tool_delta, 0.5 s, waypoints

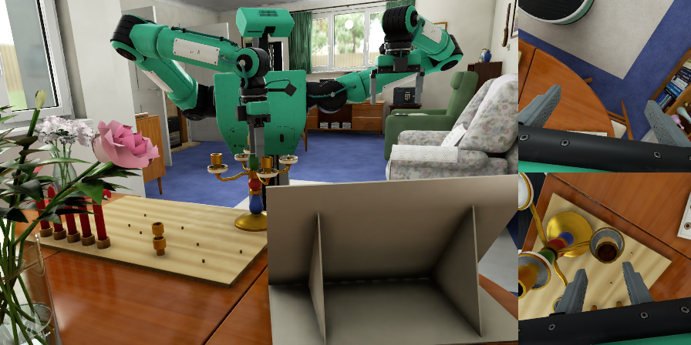R -14 180 888, 1 100 0, 27 0 -96, 46. L 381 83 1042, 0 100 0, 99 0 -10, 110. Base. Camera 427, -1 26 97, 100 5 0

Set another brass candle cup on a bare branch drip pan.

R407471504501500411500 L500499500 B500500500
